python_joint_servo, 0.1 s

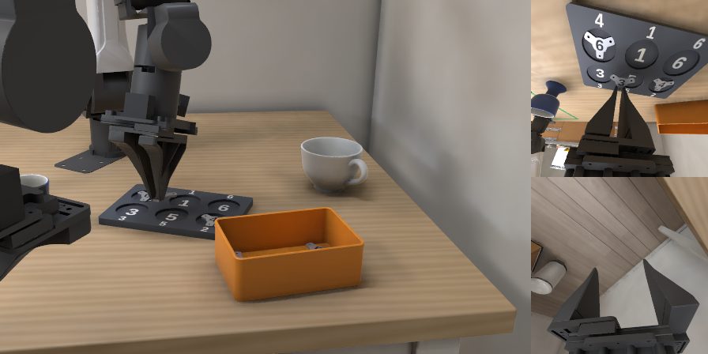R joints 0 24 74 81 89 1, 398 -297 127, 2 1 -100, 1 100 1, 75. L joints 37 -1 124 43 76 -40, 278 123 39, 5 -33 -94, 98 20 -2, 9. Camera 742 -515 363, -41 84 -36, 89 45 2
right.servo_j([0.003, 0.418, 1.290, 1.417, 1.562, 0.013])
right.gripper.move(0.075)
left.servo_j([0.638, -0.023, 2.167, 0.749, 1.334, -0.701])
left.gripper.move(0.009)

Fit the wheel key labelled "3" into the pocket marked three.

left.servo_j([0.744, -0.066, 2.221, 0.707, 1.358, -0.598])
left.gripper.move(0.004)
